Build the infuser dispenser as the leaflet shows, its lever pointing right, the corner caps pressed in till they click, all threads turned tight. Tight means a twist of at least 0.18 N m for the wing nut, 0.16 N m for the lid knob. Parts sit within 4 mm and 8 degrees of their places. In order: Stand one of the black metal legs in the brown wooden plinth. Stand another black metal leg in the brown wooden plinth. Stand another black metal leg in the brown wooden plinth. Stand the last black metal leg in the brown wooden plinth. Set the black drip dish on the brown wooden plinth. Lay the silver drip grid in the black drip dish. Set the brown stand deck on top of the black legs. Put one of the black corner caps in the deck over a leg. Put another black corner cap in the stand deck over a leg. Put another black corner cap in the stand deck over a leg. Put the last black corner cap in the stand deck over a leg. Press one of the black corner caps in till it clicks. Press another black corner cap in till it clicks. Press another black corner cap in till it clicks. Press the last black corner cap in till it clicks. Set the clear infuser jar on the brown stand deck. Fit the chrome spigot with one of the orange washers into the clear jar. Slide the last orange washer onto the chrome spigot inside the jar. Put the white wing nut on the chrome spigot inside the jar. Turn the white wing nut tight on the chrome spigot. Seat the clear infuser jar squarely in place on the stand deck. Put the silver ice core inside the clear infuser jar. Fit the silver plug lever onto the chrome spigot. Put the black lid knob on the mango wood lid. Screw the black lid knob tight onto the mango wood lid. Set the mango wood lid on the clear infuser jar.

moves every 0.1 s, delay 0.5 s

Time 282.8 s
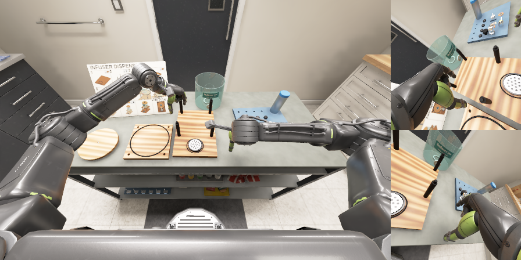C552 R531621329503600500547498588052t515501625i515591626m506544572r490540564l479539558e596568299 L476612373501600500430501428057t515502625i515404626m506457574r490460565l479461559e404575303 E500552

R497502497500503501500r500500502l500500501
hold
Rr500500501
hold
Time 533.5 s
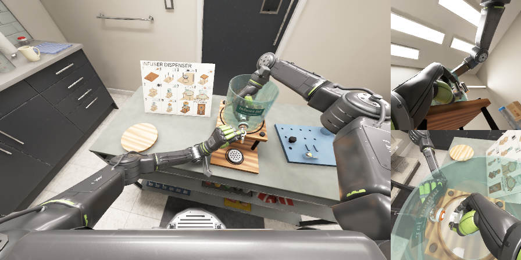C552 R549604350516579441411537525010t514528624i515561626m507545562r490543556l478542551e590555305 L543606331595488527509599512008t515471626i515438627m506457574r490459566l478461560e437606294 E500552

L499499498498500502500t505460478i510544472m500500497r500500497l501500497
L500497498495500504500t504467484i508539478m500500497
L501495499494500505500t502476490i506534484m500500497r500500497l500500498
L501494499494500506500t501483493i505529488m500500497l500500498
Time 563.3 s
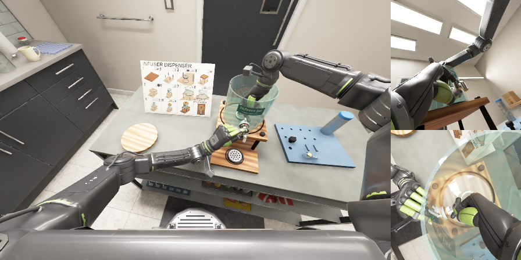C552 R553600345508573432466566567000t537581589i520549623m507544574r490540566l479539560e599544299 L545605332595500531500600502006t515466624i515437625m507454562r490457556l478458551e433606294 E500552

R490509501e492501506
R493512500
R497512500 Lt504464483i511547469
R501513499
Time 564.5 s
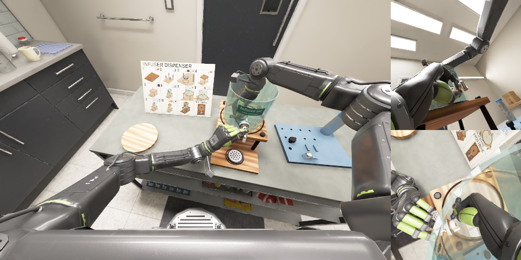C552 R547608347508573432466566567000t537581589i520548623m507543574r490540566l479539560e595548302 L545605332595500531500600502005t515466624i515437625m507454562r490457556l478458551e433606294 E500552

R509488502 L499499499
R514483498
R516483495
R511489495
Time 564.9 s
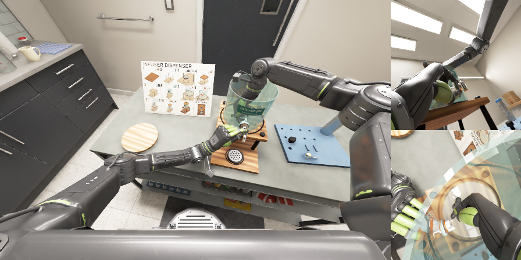C552 R549609350508573432466566567000t537581589i520549623m507544574r490540566l479539560e593548303 L545606332595500531500600502005t515466624i515437625m507454562r490457556l478458551e433606294 E500552

R503495497
hold
hold
R499499494
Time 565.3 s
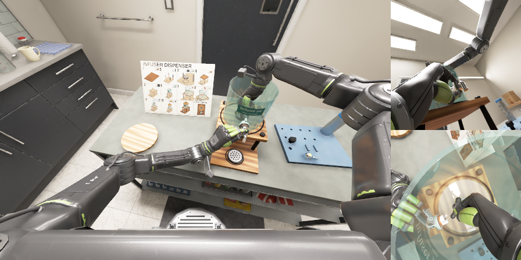C552 R555603350508573432466566567000t537581589i520549623m507544574r490540566l479539560e596546301 L545605332595500531500600502005t515466624i515437625m507454562r490457556l478458551e433606294 E500552

R499499488
R499498486
R497496488e504495497
R494493494
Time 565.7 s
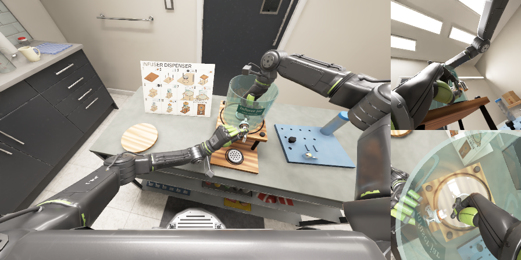C552 R556603350508573432466566567000t537581589i520549623m507544574r490540566l479539560e597546301 L545605332595500531500600502005t515466624i515437625m507454562r490457556l478458551e433606294 E500552

R491490499
R489490501
R487492501
R487495501
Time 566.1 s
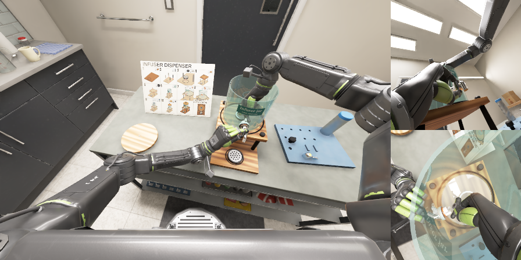C552 R555602345508573432466566567000t537581589i520549623m507544574r490540566l479539560e600545298 L545605332595500531500600502005t515466624i515437625m507454562r490457556l478458551e433606294 E500552

R487498501
R487502501
R488505501
R490508501
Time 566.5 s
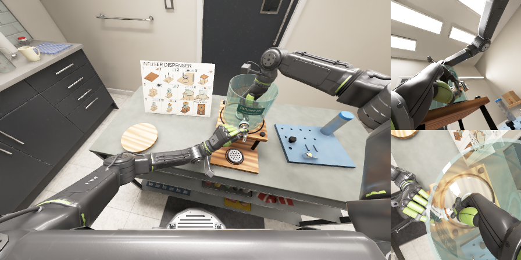C552 R551599346508573432466566567000t537581589i520549623m507544574r490540566l479539560e598543300 L545605332595500531500600502005t515466624i515437625m507454562r490457556l478458551e433606294 E500552

R493510501
R496511500
R499511499
R502511498
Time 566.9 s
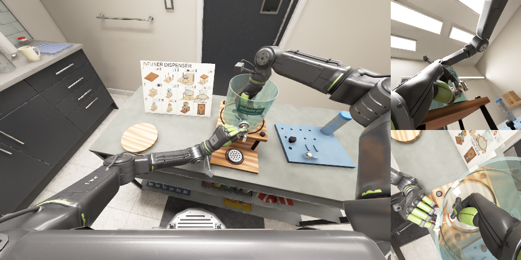C552 R547600347508573432466566567000t537581589i520547622m507544574r490540566l479539560e595544302 L545605332595500532500600502005t515466624i515437625m507454562r490457556l478458551e433606294 E500552

R504510497
R506509497
R508507497
R507504501
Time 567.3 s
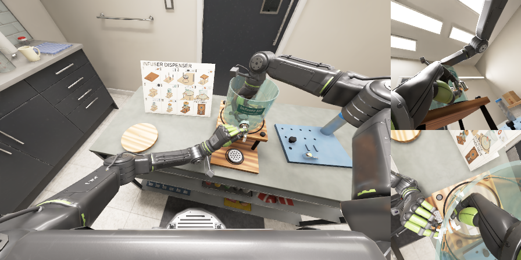C552 R545604347508573432466566567000t537581589i520546622m507544574r490540566l479539560e594546303 L545605332595500531500600502005t515466624i515437625m507454562r490457556l478458551e433606294 E500552

R506503505
R503503509
R502501511
R506496507
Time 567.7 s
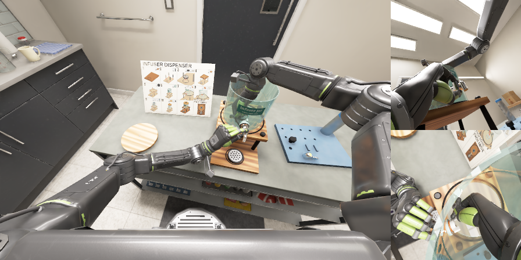C552 R547608347508573432465566567000t537581589i520548622m506544574r490540566l479539560e595548302 L545605332595500531500600502005t515466624i515437625m507454562r490457556l478458551e433606294 E500552

R510489502
R515484497e506489496
R516483495e508489494
R510488496e505494496
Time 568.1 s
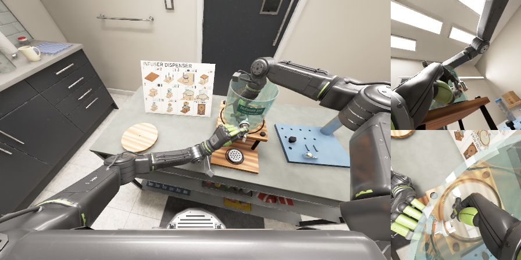C552 R549609351508573432466566567000t537581589i520549623m507543573r490540566l479539560e593548304 L545605332595500531500600502005t515466624i515437625m507454562r490457556l478458551e433606294 E500552

Re500499500
R499499499
hold
R499499498
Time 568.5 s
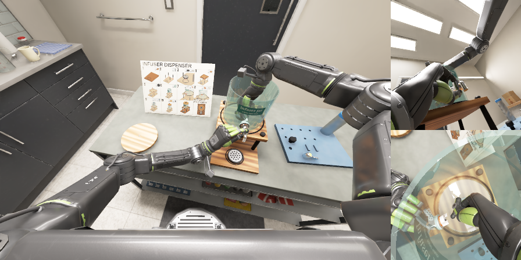C552 R554604350508573432466566567000t537581589i520549623m507544574r490540566l479539560e596545301 L545605332595500531500600502005t515466624i515437625m507454562r490457556l478458551e433606294 E500552

R500499493
R501500488
R499499487500499500500
R497498488
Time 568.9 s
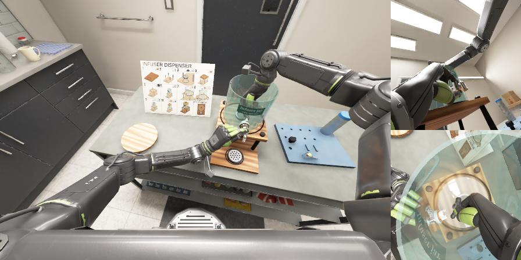C552 R555603350508573432466566567000t537581589i520549623m507544574r490540566l479539560e596545301 L545605332595500531500600502005t515466624i515437625m507454562r490457556l478458551e433606294 E500552

R495493493
R493489498
R490489500
R487491501
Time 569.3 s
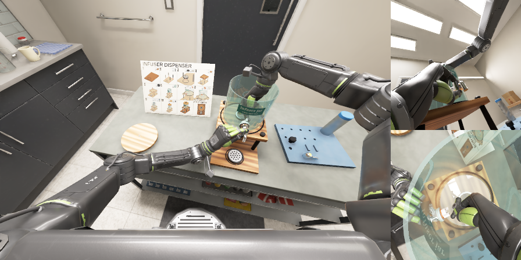C552 R555603346508573432465566566000t537581589i520549623m507544574r490540566l479539560e599545299 L545605332595500531500600502005t515466624i515437625m507454562r490457556l478458551e433606294 E500552

R486494501
R486497501
R486500501
R487504501
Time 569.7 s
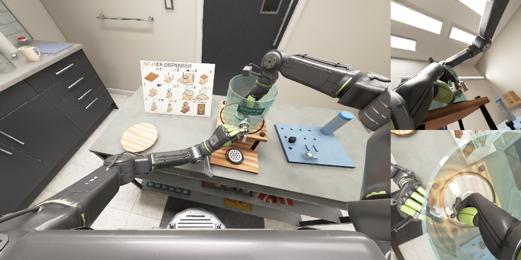C552 R553600345508573432465566566000t537581589i520550623m507544574r490540566l479539560e599544299 L545605332595500531500600502005t515466624i515437625m507454562r490457556l478458551e433606294 E500552

R490507501
R492510500
R495511500
R498512499
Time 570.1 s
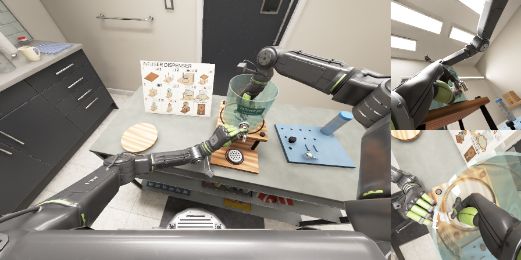C552 R548599346508573432465566566000t537581589i520548622m507544574r490540566l479539560e596543301 L545605332595500531500600502005t515466624i515437625m507454562r490457556l478458551e433606294 E500552

R502511498
R504510497
R506509497
R508508497
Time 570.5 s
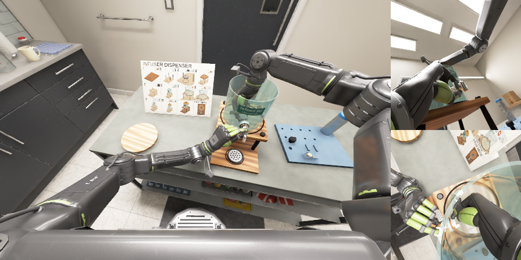C552 R545603347508572432465566566000t537581589i520547622m507544574r490540566l479539560e594545303 L545605332595500531500600502005t515466624i515437625m507454562r490457556l478458551e433606294 E500552

R507504501
R506504505
R504503509
R503502511m500501502
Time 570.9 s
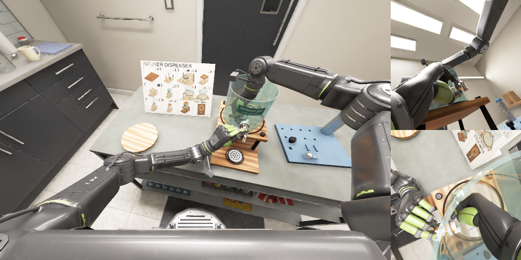C552 R547608346508573432465566566000t537581589i520548622m507544574r490540566l479539560e595548302 L545605332595500531500600502005t515466624i515437625m507454562r490457556l478458551e433606294 E500552

R506497508499501499500
R510491503e500493499
R514484498
R516482494
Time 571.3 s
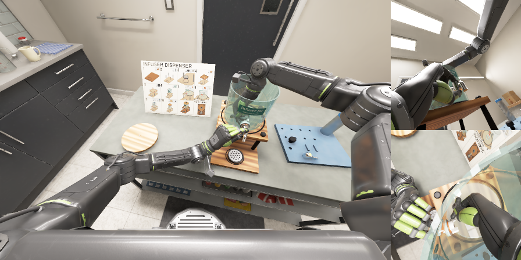C552 R548608349508573432465566567000t537581589i520548623m506542572r490540566l479539560e594548303 L545605332595500531500600502005t515466624i515437625m507454562r490457556l478458551e434606295 E500552

R511488494
hold
hold
Lt506465482
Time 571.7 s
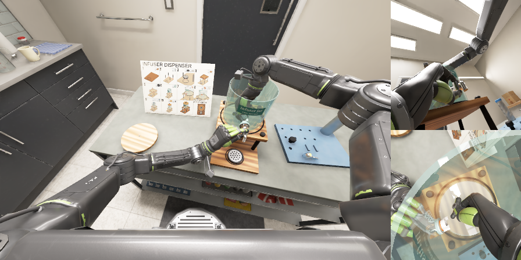C552 R553605350508573432466566566000t537581589i520548623m506543574r490540566l479539560e594546302 L545605332595500531500600502005t515466624i515437625m507454562r490457556l478458551e433606294 E500552

hold
hold
R500500496
R500501493
